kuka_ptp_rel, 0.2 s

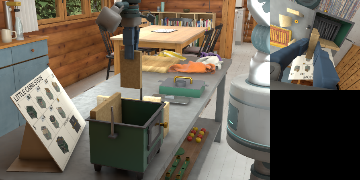R joints -13 23 97 0 59 31, 562 122 363, 1 0 -100, 30 95 0, 19. Torso joints 241. Base. Camera 479 1291 590, 5 -96 -29, -100 -5 0

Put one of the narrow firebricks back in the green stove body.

PTP_REL {A1 -0.12, A2 0.51, A3 0.66, A4 -0.01, A5 -1.16, A6 -0.23}
GRIP(0.0)
